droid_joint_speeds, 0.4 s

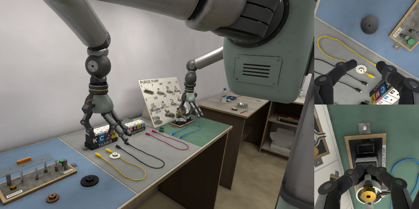R joints 90 56 -120 82 -60 4 -62, 533 -434 58, 1 0 -100, -100 0 -1, 2, tips 0 -13 144, 23 103 129, 0 7 146, -23 102 129. L joints 102 53 -119 115 -69 -1 -2, 462 281 146, 1 0 -100, 88 48 0, 33, tips 0 26 145, 23 -103 129, 0 -25 147, -23 -101 130. Torso joints 827. Base. Camera -55 627 427, 60 -76 -26, -77 -63 7

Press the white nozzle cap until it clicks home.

[-0.06, -0.04, 0.00, -0.07, 0.05, 0.01, -0.02, 1.00, 0.000, 0.010, -0.001, 0.000, 0.000, 0.000, 0.000, -0.004, 0.000, 0.000, 0.000, 0.000, 0.00, -0.01, 0.00, -0.02, 0.00, 0.01, 0.00, 0.73, 0.000, 0.000, 0.000, 0.000, 0.000, 0.000, 0.000, 0.000, 0.000, 0.000, 0.000, 0.000, -0.001, 0.000, 0.000, -0.002]
